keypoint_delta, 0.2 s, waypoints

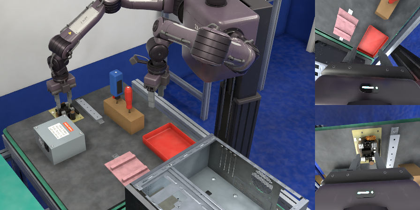R -380 1115 1464, 0 100 -1, 78 0 63, 42. L 12 933 1257, 0 100 -1, 44 0 90, 66. Base. Camera 1183, 1 61 79, 100 -2 0

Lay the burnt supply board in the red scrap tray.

R495502500500500500500500499 L501500500499500500499500500 B500500500
